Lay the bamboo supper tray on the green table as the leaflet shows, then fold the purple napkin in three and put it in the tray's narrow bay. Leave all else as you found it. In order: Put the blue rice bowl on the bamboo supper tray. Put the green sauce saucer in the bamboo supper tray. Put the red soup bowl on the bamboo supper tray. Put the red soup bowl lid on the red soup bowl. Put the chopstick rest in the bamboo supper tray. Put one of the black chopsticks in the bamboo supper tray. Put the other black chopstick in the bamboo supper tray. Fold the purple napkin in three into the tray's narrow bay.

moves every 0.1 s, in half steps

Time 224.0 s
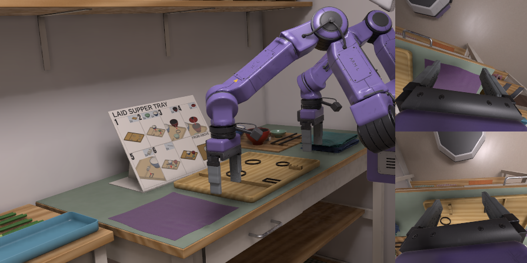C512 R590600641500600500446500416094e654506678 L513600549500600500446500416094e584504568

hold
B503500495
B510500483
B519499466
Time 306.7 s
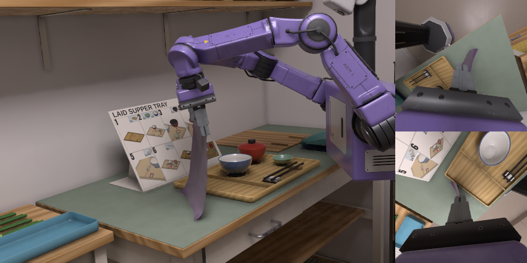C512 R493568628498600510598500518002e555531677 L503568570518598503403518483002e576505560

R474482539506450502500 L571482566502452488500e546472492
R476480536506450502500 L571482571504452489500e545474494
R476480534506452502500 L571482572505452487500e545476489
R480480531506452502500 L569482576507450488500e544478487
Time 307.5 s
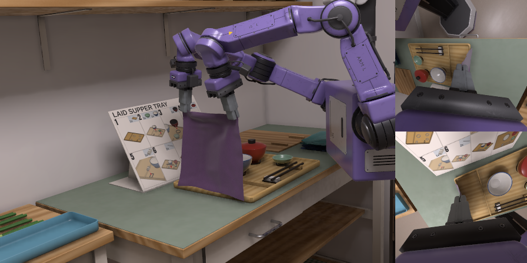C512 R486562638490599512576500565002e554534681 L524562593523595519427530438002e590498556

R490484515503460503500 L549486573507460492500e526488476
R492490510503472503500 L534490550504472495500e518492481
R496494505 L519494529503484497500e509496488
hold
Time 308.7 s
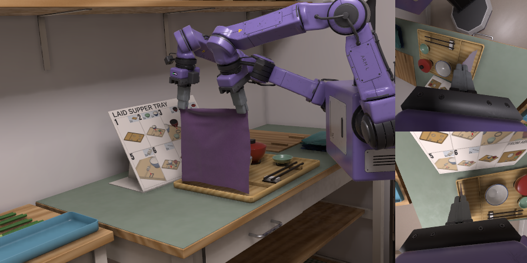C512 R484560639486598511563500578002e553535683 L530560603522594526441534427002e594497553

hold
hold
hold
hold
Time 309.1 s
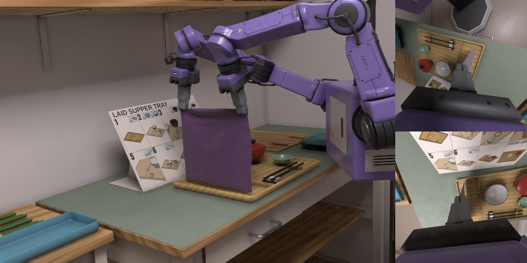C512 R485560640486598511563500578002e553535683 L530560603522594526441534427002e594497553

hold
hold
hold
hold
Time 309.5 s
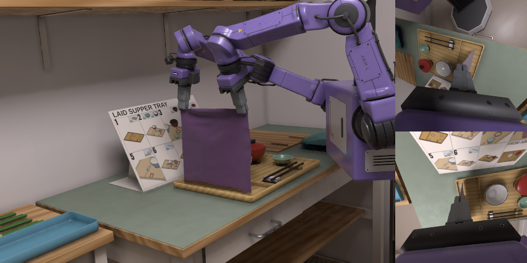C512 R485560640486598511563500578002e553535683 L530560603522594526441534427002e594497553

hold
hold
hold
hold
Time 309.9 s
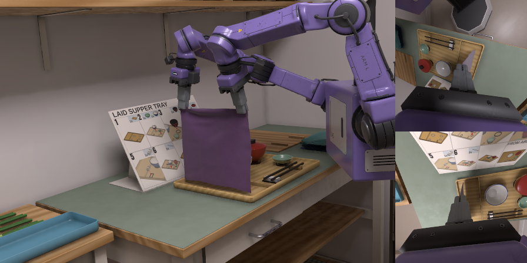C512 R485560640486598511563500578002e553535683 L530560603522594526441534427002e594497553

hold
hold
hold
R508518514 L509516514e495500490
R517536528 L519534529502500501500e490500481
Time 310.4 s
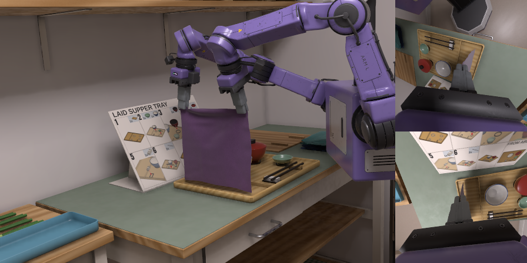C512 R485560640486598511563500578002e553536683 L530560603522594526441534427002e593497553

R527548541498500499500 L528546543e484502475
R535550548 L534548550e481504471
R538548551 L540546552e477506472
R541548550 L541546550e474508473
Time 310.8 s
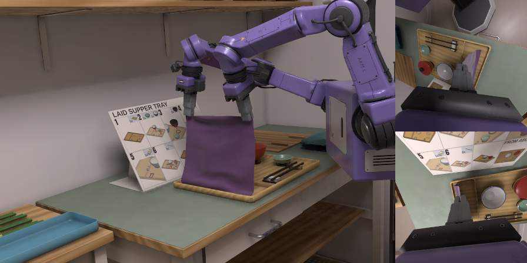C512 R489568647486598511563501578002e556540695 L535568610522594527441534427002e591497549

R538554545 L538552545e467512474
R532562538 L532560538e460516476
R527568534 L527568534e453520477
R520570527 L520570527e456518485
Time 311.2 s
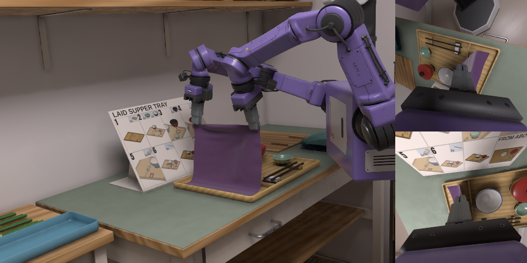C512 R495577653486598510563501578002e559545705 L541577617522594527441534427002e585499545

R508566507 L507566509e463516490
R492558488 L492556488e469514490
R474546466 L474546466e474514484
R462540453 L463540451e476514478
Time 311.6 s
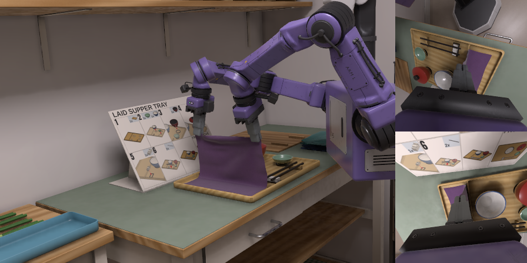C512 R495587653487599510563500578002e558550707 L540586617522594527441535427002e579502543

R457540445 L457540445e476516478
R457542445 L457542445e474516479
R459548450 L459548450e473518481
R460550453 L462552453e470520484
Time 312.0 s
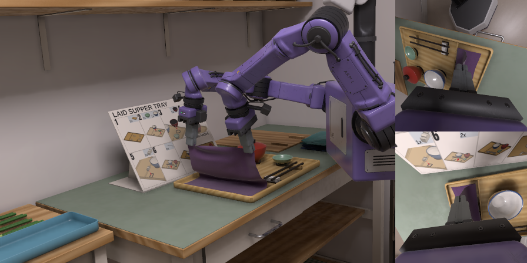C512 R488593645487599511563500578002e553553698 L534593608522594527441535427002e575504540

R462554453 L462554453
R464556454 L464556454
R471562463e481538460 L471560463
R482566476e488538476 L482566476
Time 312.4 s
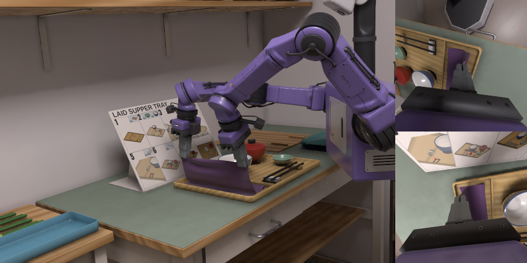C512 R482602638487599511563500578002e549558690 L528602601522594527441535427002e570508538

R499566497e497542503 L499568497
R512564518 L513564516
R529556537 L529554535
R538546547 L540544547
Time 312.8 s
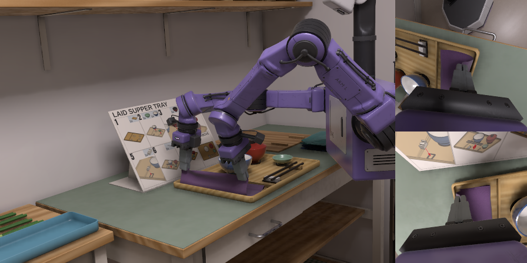C512 R483612639486599510563500578002e549564693 L529612602522594527441535427002e566511540

R546538554 L544538553499500502500
R547534555 L546534554
R543530551 L543530551
R535526543 L537524542
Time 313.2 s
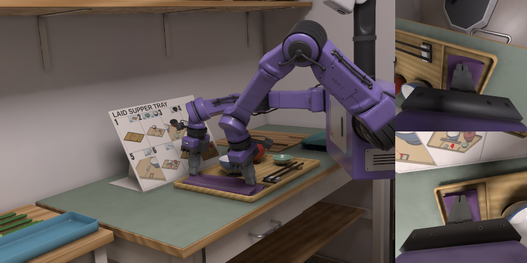C512 R490618647486598510563501578002e554566703 L535618610521594526441534427002e565511547

R523516528 L525516529
R513510516501500498518 L514510514500500500518
L504504506
hold
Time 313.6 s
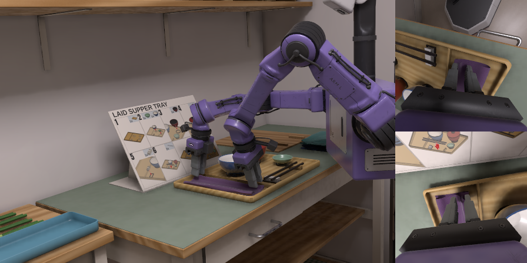C512 R493620651487599510563500578020e557567707 L539620614521594526441534427020e565512550

hold
R500494500e500504500 L500494500
R500466500e498492499 L500466500
R503432499e499474497 L503432499e514488491
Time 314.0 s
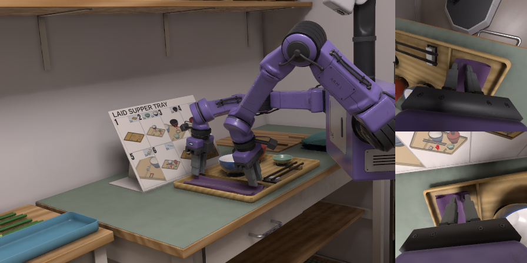C512 R493618651487599510563500578020e557567707 L539618614521594526441534427020e565512550

R509396493e500450496 L509396493e550460464
R519374484e500434494 L519374484e567452453
R535366471e502424488 L535366471e584448443
R547364460e504418484 L547366460e589452431
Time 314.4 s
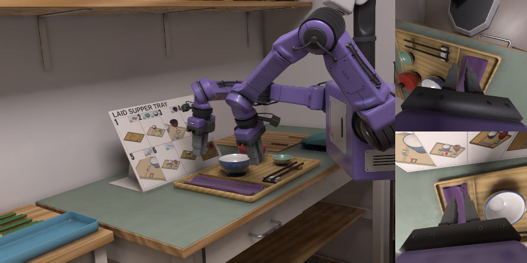C512 R496599648487599510563500578020e557558706 L542599612521594527441534427020e575505543

R555372453e505418481 L557374453e578468410
R557382451500500500540e509420478 L559384452501500498540e559488396
R548406459500500500540e508434479 L550406459501500498540e536504400
R538430468501500498540e506448483 L536430467499500497532e520512420
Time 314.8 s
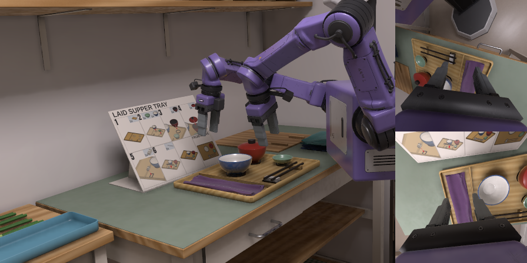C512 R504581641486598510563501578062e558546704 L550581605521594527441534427060e586501528

R522458481501500498517 L521458478e509512450
hold
hold
L502498501500502500500
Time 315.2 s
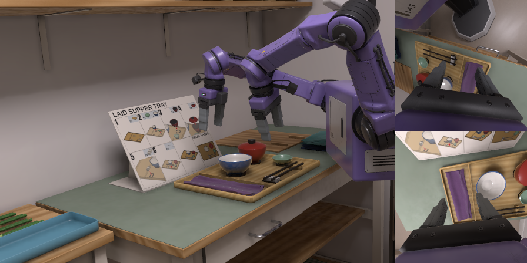C512 R506578640487599511563500578070e558542702 L552577603521594526441534427070e587502522

hold
hold
hold
hold
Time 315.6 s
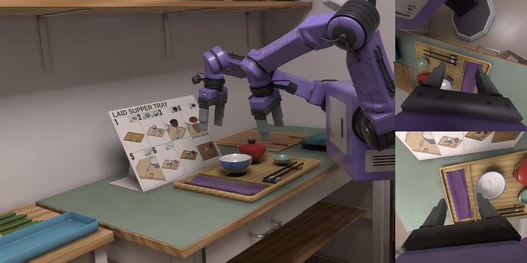C512 R506578640487599511563500578070e558542702 L552577603521594527440534427070e587502522

hold
hold
hold
hold
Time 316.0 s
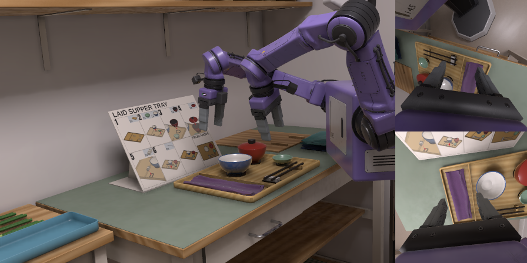C512 R506578640487599511563500578070e558542702 L552577603521594527440534427070e587502522

done
